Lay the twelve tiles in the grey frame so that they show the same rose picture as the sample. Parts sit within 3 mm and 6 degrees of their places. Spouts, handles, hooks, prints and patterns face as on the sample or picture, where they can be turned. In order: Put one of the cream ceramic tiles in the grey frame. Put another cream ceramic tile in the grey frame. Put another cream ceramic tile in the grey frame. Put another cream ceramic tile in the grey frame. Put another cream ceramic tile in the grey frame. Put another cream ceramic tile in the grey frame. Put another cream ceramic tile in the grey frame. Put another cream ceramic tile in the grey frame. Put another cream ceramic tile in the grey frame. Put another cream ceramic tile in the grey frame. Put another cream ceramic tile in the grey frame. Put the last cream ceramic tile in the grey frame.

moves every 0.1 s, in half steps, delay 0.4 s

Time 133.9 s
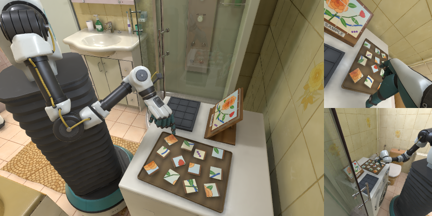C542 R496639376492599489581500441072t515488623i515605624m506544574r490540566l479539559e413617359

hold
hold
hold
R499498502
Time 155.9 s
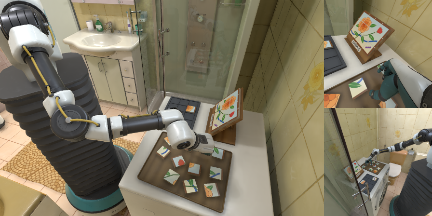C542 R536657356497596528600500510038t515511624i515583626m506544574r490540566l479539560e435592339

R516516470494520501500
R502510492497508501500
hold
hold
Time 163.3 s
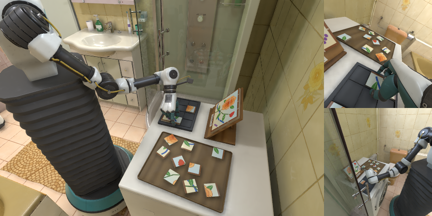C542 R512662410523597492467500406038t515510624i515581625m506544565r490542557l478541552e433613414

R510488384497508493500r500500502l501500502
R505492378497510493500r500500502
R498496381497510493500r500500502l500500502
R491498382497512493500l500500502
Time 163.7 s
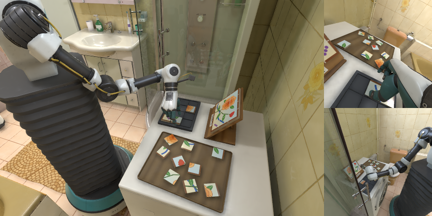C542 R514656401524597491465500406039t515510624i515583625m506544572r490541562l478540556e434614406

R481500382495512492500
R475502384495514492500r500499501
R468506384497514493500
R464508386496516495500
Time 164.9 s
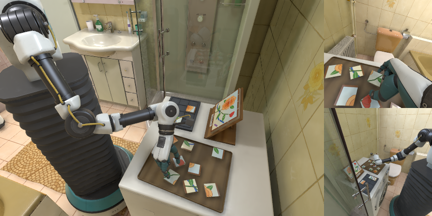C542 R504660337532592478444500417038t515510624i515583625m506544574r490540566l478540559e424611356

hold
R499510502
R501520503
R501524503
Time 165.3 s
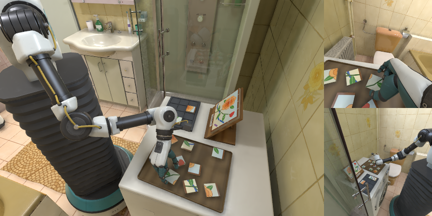C542 R503662336532592477443500418038t515510624i515583625m506544574r490540566l478540559e423611355

R501514503
R499506502
hold
hold
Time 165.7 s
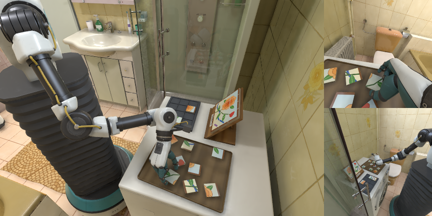C542 R503664336532592477443500418038t515510624i515583625m506544574r490540566l478540559e424612357

Rt500512500i500488500
R499500502
Ri500488500
R499498502501500503500t499499500i500498500
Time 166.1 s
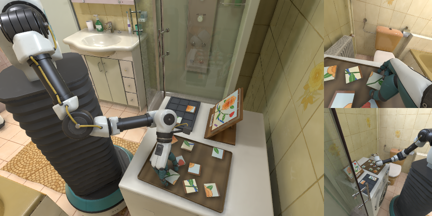C542 R504666336533592477443500418038t515511624i515583625m506544574r490540566l478540559e424612358

R499494502t500504499i501493499r500500499
R499488502t500510498i502488497m500500497r500500497l501500498
R499474502t501515498i502485497
R500464504498498499500m500500497r500500497l501500497
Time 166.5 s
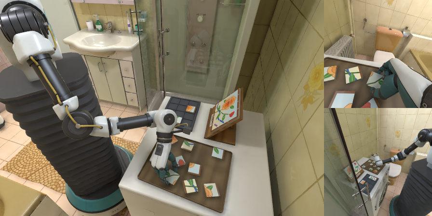C542 R504666336532592477443500418028t516517625i515577626m506544574r490540566l478540559e424612358

R502460520498488499500t501516498i501486498m500500497r500500497
R504462540500476500500m500500497r500500497l501500498
R509468574500456500500m500500497r500500497l500500498
R513474597500440500500
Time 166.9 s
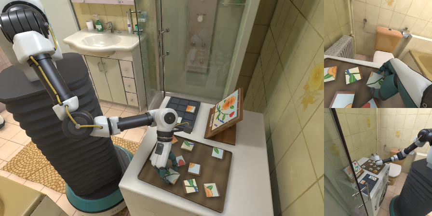C542 R504662336532592477443499418028t515517624i516575625m506544571r490540563l479540557e424612356

R517480614500430500500t501514497i502485497m500500497r500501497l500500498
R517482616500426500500
R519486618501426498500m500500497r500501498l500501498
R520490616501426498500
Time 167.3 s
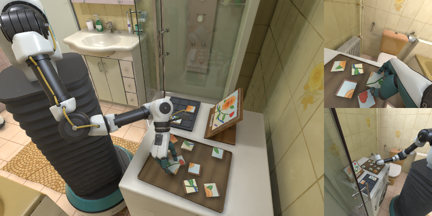C542 R505657348536592486465500406027t516518625i515575625m506544568r490540560l479540555e419614358

R520494616501428498500i501485497m500501498r500501498l500501498
R520496616500426500500
R520498616501426498500
R522500617501426498500r499502499l500501499
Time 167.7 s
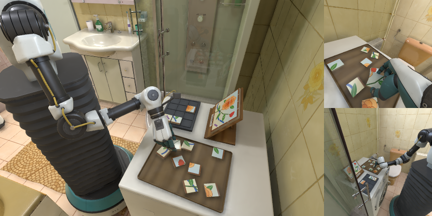C542 R509654370539592505513500401027t516517624i516575625m506544564r490541558l478540553e412620366

R522502617501428498500
R522506617500426500500
R524514618502426501500
R522520612502430501500
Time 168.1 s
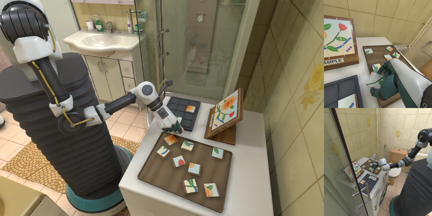C542 R512654393532592522557500418028t516517624i515575625m506545563r490542556l478541551e408623375

R517524583503448499500
R509524550503468499500
R502518520
hold
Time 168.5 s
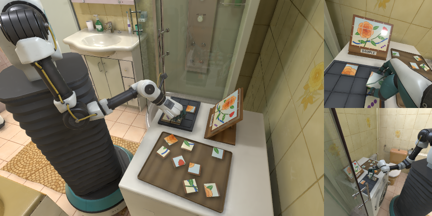C542 R516657415518592534588500453028t516517624i515575625m506545563r490543556l478542551e410624383

R499498502500498500500
hold
R499496502500500500500
R499498502
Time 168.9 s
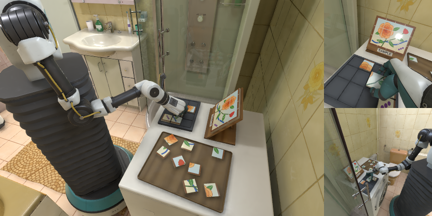C542 R517660422513592538594500466028t516517624i515575625m506545563r490543556l478542551e411624386

hold
R499504502
R501510503
R501514503
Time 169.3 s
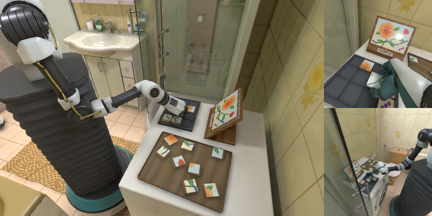C542 R517660422513592538594500467028t516517624i515575625m506545563r490543556l478542551e411624386

R501514503
hold
hold
hold
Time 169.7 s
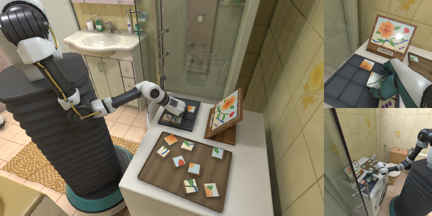C542 R517662422513592538594500467028t516517624i515575625m506545563r490543556l478542551e411624386

hold
R497500501t501511499i501489499
Rt500504500i500496500
Rt500499500i500501500
R499498502t500497500i500503500
R499480502t500495500i500505500
R500462500t499493500i500508500m500499505r500498504l501498504
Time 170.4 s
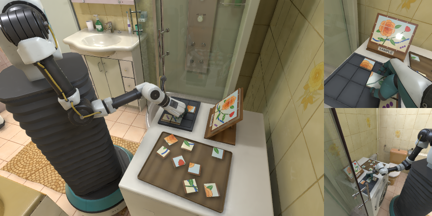C542 R517663422513592538594500467029t516516624i515575626m506545563r490543556l478542551e411624387

R502454485498502499500t499496500m500498507r500499504l500499503
R501464463i500503500m500498508r500498507l501498506
R504476429497504501500m500500506
R508484404497506501500m500501504r500500504l500500503
R509490386496508502500r500500502l500500502
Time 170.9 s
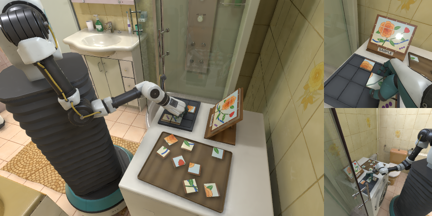C542 R517659422513592538594500466037t515511624i515582626m506544566r490542558l478541552e412624385

R510496384496508502500r500500502l500500502
R510502384496506502500m500500501
R509508386496506502500r500500502
R509514386494508501500
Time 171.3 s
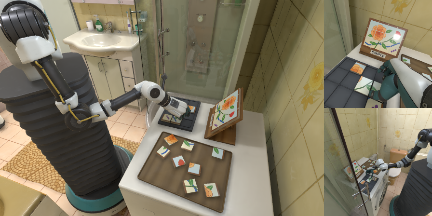C542 R519656408514592536593500463039t515510624i515583626m506543573r490541563l478540557e414620369

R508520395
R507524420497506501500
R503522453
R502514482r500499500
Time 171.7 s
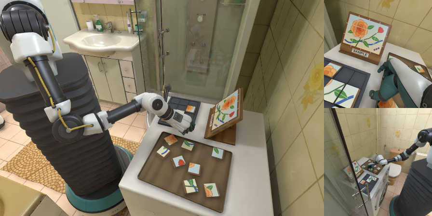C542 R521657385514593533591501459039t515510624i515583626m506544574r490541566l478539559e416610349

R500504496
R499498502
hold
hold
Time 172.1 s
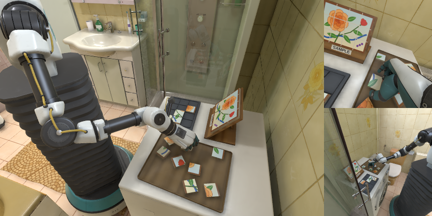C542 R523661371515594531590500457039t515510624i515583626m506544574r490541566l478539559e416606343

hold
hold
R502498501
hold
hold
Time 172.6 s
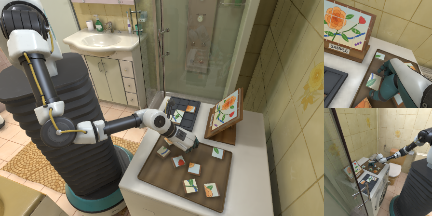C542 R523662371515594531590500456039t515510624i515583626m506544574r490540566l478539559e416606343

hold
R499508502
R501516503
R501520503
R501516503
hold
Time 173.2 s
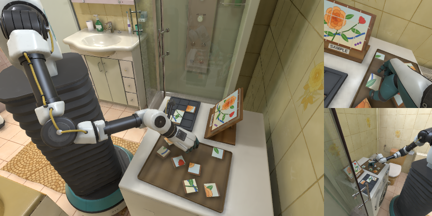C542 R523662371515594531590500456039t515510624i515583626m506544574r490540566l478539559e416606343

hold
Rt500501500
Rt500501500
hold
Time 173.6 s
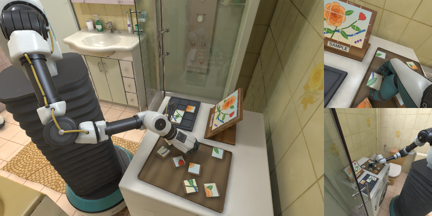C542 R523666371515594531590500457039t515509624i515583626m506544574r490540566l478539559e416608346

Rt500512500i500488500
R499500502
Ri500488500
Rt499499500i500496500
R497496501t500504499i501493498m500500499r500500499
R497492501t500510498i501488497m500500497r500500497l501500498
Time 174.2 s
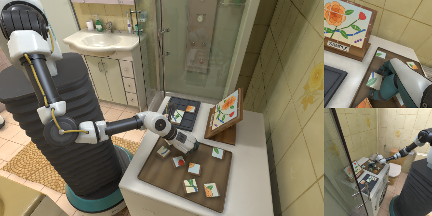C542 R523666371515594531590500457029t515516625i515576626m506544574r490540566l478539559e416608346

R499480502t501515498i502485497
R501468503t501515498i501487498m500500497r500500497l501501497
R500460512498506499500t501516498i502486498m500500497r500500497
R500460526498516499500m500500497l501500498
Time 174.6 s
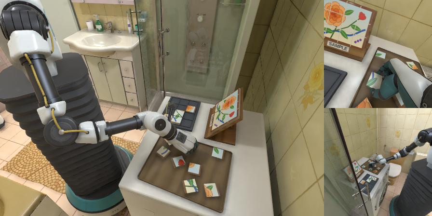C542 R523665371515594531590500456029t515515624i515574625m506544573r490540565l478539559e416608345

R503464549497532498500m500500497r500500497l500500498
R504468573496550495500
R502474593496564495500i501485497m500500497r500501497l500500498
R496480601494570494500
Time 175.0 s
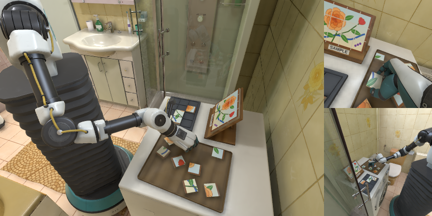C542 R523659372516594530588500453028t515516624i515574626m506544569r490540562l479540556e416607344

R488486603493570496500m500500497r500501498l500501498
R480488605493572496500
R471492604492572498500m500501498r500501498l500501498
R464496605492572498500
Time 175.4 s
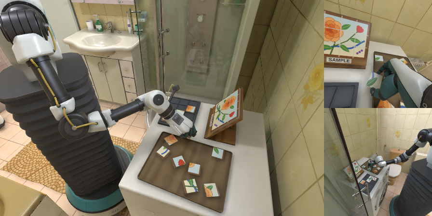C542 R524655386528594519565496424028t515516624i515574625m507544566r490540559l479540553e417620371

R458500603491570499500
R451502602491570499500m500501499r499502499
R447508594493566500500
R444516587494562501500
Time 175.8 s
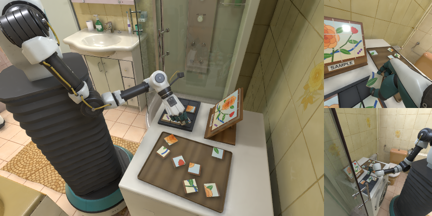C542 R519654405535594499523491403028t515516624i515574625m506545564r490541557l478541551e421621404

R452520567496548500500
R468522541497530501500
R482518517500514500500
R492508505
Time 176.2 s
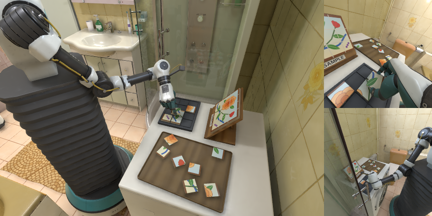C542 R510656422531593480480486403029t515516624i515574625m506545563r490543556l478541551e427612424

hold
R499496502500500500500
hold
hold
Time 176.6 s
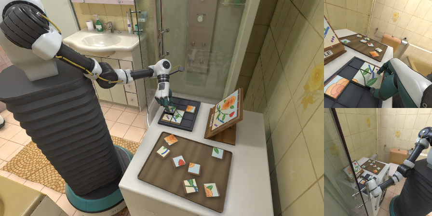C542 R505659427527593474467484407029t515516624i515574625m506546563r490543556l478541551e430608429

R494504501
R493508500
R493512500
R496510500
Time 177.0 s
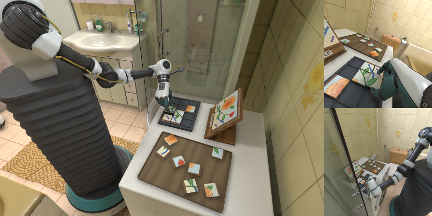C542 R505659428527593474467484407029t515516624i515574625m506546563r490543556l478541551e430608430

R497506501
hold
hold
Rt501511498i502489498
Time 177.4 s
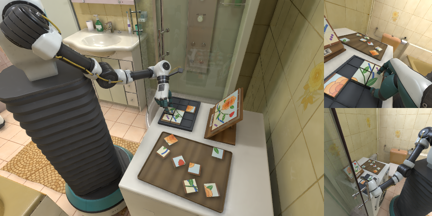C542 R505662428527593474467484407029t515516624i515574625m506546563r490543556l478541551e430608429

R497500501t500504500i500496500
Rt500499500i500501500
R497496501t500497500i500503500
R497480501t500495500i500505500
R498462499502498501500t499491500i500509500m500499505r500498504l500500503
R506458490502490501500t500495500i500507500m500498507r500499504l500499503
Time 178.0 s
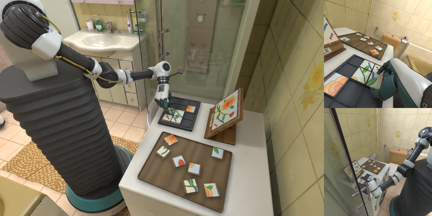C542 R505662428527593474467484407029t515516624i515575626m506546563r490543556l478541551e430608429

R513468475502480501500t500498500i500503500m500498507r500498507l501498506
R527480449501462503500t500501500m500500506l501499504
R539486425502446504500m500500505r500500504l500500503
R548490407502436504500t500501500r500500502l500500502
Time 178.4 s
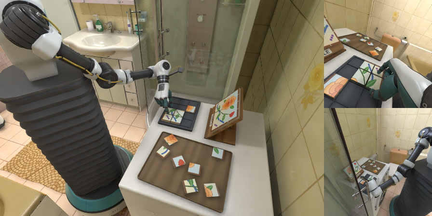C542 R505658427527593475468485407039t515510625i515582626m506545565r490542558l478541552e429609429

R548490403502432504500r500500502
R545492401502430504500
R543494400501430506500r500500502l501500501
R541494396501428506500
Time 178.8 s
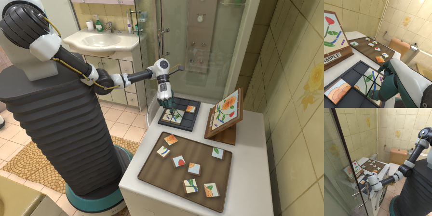C542 R511655417530594485494486401039t515510624i515584626m506544573r490541564l478540557e424616417

R537496394501430506500
R531498392500430507500l500499501
R527498392500432507500
R521498393498434508500
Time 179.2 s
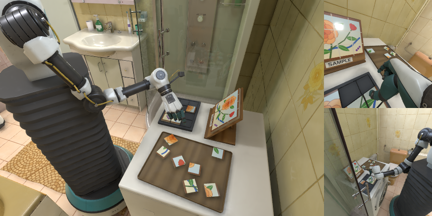C542 R521655399530595501539488409039t515510624i515583626m506544574r490541566l478540559e420622393

R516500390498436508500
R510504389498438508500
R505504385498440508500
R496504389496444507500
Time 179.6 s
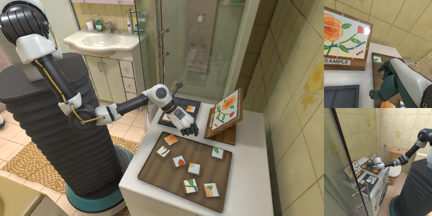C542 R527655379522597513576491435039t515510624i515583626m506544574r490541566l478539560e420615359

R491504396496450507500
R487504407497458505500
R485504418495464504500
R480506429495470504500
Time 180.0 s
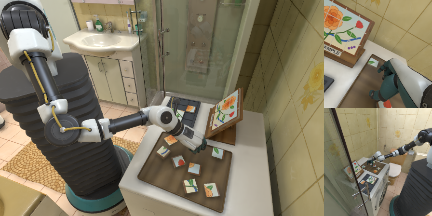C542 R529656358511598518596495471039t515510624i515583626m506544574r490541566l478539560e422595334

R478508433495474504500
R477510439496478502500
R475510445496480502500
R479512461496484502500
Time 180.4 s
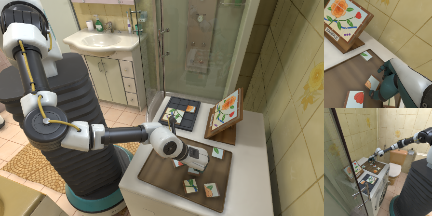C542 R527658340503599517600498498039t515510624i515583626m506544574r490541566l478539560e426581325

R484510476499490502500
R491506492499494502500
R496500500
hold
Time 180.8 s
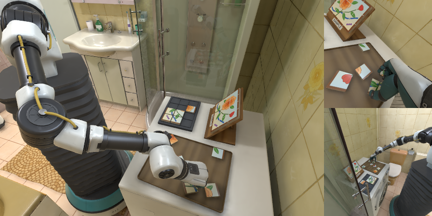C542 R523660328499599514599499513039t515510624i515583626m506544574r490541566l478539560e428575324

hold
hold
hold
hold
